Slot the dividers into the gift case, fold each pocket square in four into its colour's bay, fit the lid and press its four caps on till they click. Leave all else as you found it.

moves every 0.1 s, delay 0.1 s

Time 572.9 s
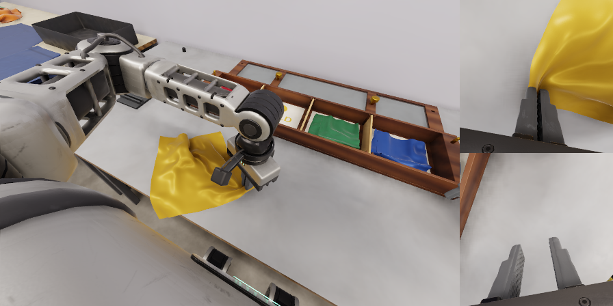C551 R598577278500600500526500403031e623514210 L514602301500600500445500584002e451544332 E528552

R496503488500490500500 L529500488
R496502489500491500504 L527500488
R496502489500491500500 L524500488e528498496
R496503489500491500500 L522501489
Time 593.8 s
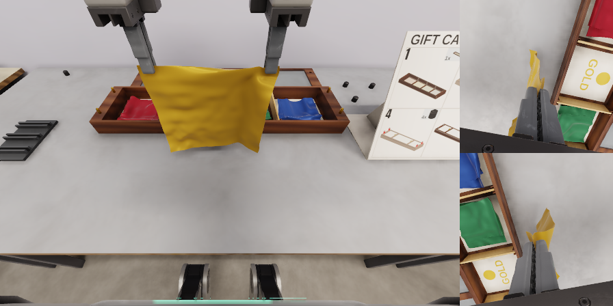C551 R518546329500600499500499400002e581497295 L463546329500600500500500600002e404506291 E500552

R500508494 L500509494
R500508493 L499509493
R501509490 L499509490
R501509486 L500508486
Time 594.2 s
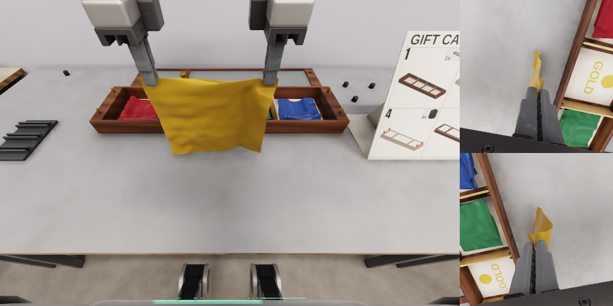C551 R518549327500600500500500400002e583497294 L463549326500600500500500600002e402508290 E500552

R500508483 L500508483
R500509483 L499509483e492500494
R500510483 L500510483
R500511483500500500500 L500510483
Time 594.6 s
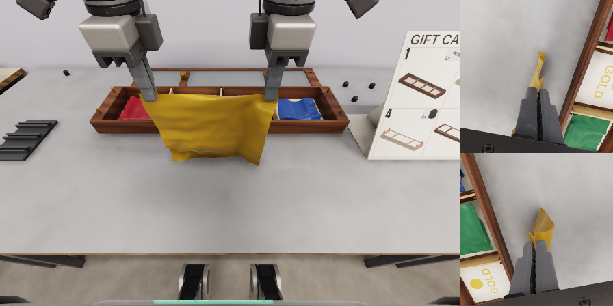C551 R518554319500600500500500400002e586498294 L463554319500600500500500600002e399509288 E500552

R500512483 L500512483
R500513483 L500513483
R501514483 L500514483
R501514483e504500498 L499515483500500500500
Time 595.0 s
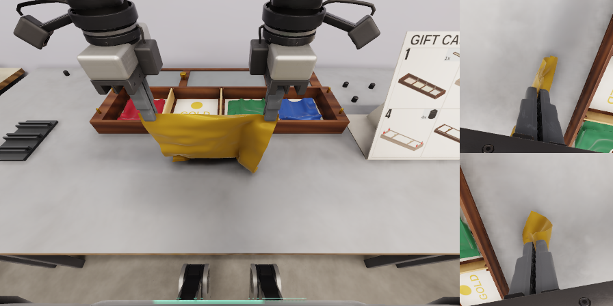C551 R518559312500600500500500400002e588500293 L464559311500600500500500600002e396511286 E500552

R500515483 L499516483
R500516483 L500516483
R500516484 L500515484
R500515484 L500515484
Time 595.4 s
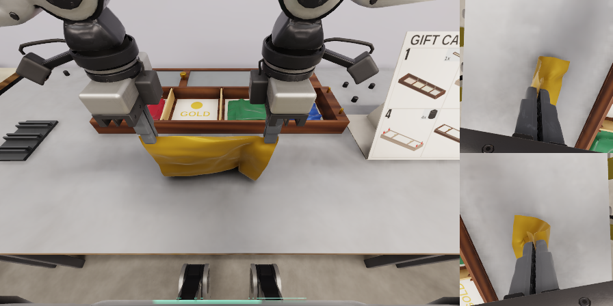C551 R518566304500600500500500400002e589501293 L464566304500600500500500600002e394514285 E500552

R500516483 L500516483
R500516483 L500516483
R500515483 L499515483e499502498
R500515483 L500515483
